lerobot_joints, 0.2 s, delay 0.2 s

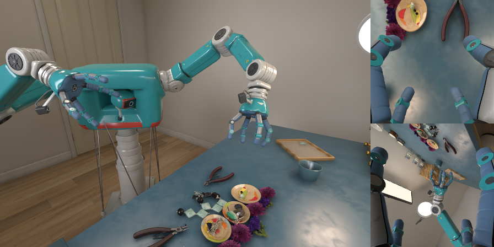R joints 78 29 -37 98 -104 62 102, 515 73 231, 25 84 -48, -91 37 17, 126, tips 0 -73 123, 72 0 123, 0 73 123, -72 0 123. L joints -35 136 13 85 -21 44 -114, 510 493 106, 37 -24 -90, -14 -97 21, 89, tips 0 56 123, 56 0 124, 0 -46 123, -47 0 123. Torso joints 278. Camera 990 261 333, -94 8 -33, 8 100 -1
{"right_j1.pos": 77.8, "right_j2.pos": 28.9, "right_j3.pos": -36.7, "right_j4.pos": 97.7, "right_j5.pos": -103.6, "right_j6.pos": 61.8, "right_j7.pos": 102.2, "right_grip.pos": 100, "right_thumb_x.pos": 0.0, "right_thumb_y.pos": -72.8, "right_thumb_z.pos": 123.1, "right_index_x.pos": 72.4, "right_index_y.pos": 0.0, "right_index_z.pos": 123.3, "right_middle_x.pos": 0.0, "right_middle_y.pos": 72.9, "right_middle_z.pos": 123.4, "right_ring_x.pos": -72.4, "right_ring_y.pos": 0.0, "right_ring_z.pos": 123.3, "left_j1.pos": -34.8, "left_j2.pos": 136.3, "left_j3.pos": 13.3, "left_j4.pos": 85.4, "left_j5.pos": -20.7, "left_j6.pos": 43.8, "left_j7.pos": -114.0, "left_grip.pos": 71, "left_thumb_x.pos": 0.0, "left_thumb_y.pos": 56.1, "left_thumb_z.pos": 123.4, "left_index_x.pos": 56.3, "left_index_y.pos": 0.0, "left_index_z.pos": 123.6, "left_middle_x.pos": 0.0, "left_middle_y.pos": -46.3, "left_middle_z.pos": 123.1, "left_ring_x.pos": -46.7, "left_ring_y.pos": 0.0, "left_ring_z.pos": 123.4, "t1.pos": 278.1}

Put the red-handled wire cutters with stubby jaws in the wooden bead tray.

{"right_j1.pos": 77.8, "right_j2.pos": 28.9, "right_j3.pos": -36.7, "right_j4.pos": 97.7, "right_j5.pos": -103.6, "right_j6.pos": 61.8, "right_j7.pos": 102.2, "right_grip.pos": 100, "right_thumb_x.pos": 0.0, "right_thumb_y.pos": -72.5, "right_thumb_z.pos": 123.2, "right_index_x.pos": 72.3, "right_index_y.pos": 0.0, "right_index_z.pos": 123.3, "right_middle_x.pos": 0.0, "right_middle_y.pos": 73.4, "right_middle_z.pos": 123.0, "right_ring_x.pos": -72.3, "right_ring_y.pos": 0.0, "right_ring_z.pos": 123.3, "left_j1.pos": -47.3, "left_j2.pos": 139.0, "left_j3.pos": 27.0, "left_j4.pos": 88.2, "left_j5.pos": -9.9, "left_j6.pos": 33.0, "left_j7.pos": -112.3, "left_grip.pos": 71, "left_thumb_x.pos": 0.0, "left_thumb_y.pos": 56.1, "left_thumb_z.pos": 123.4, "left_index_x.pos": 56.8, "left_index_y.pos": 0.0, "left_index_z.pos": 123.6, "left_middle_x.pos": 0.0, "left_middle_y.pos": -46.1, "left_middle_z.pos": 123.2, "left_ring_x.pos": -46.6, "left_ring_y.pos": 0.0, "left_ring_z.pos": 123.6, "t1.pos": 278.1}
